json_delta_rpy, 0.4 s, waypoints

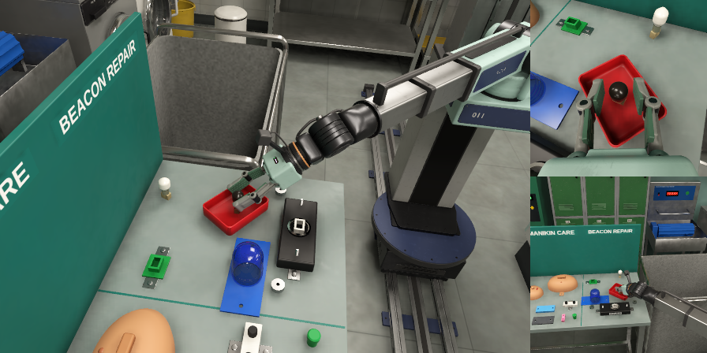R 646 -702 51, 34 -76 -56, -91 -41 0, 40. Camera 1228 -602 651, -73 -6 -68, -13 99 6

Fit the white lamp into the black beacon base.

{"arm": {"position": {"x": -22.2, "y": 1.9, "z": 45.6}, "rotation": {"roll": -0.4, "pitch": -0.2, "yaw": 0.5}}}
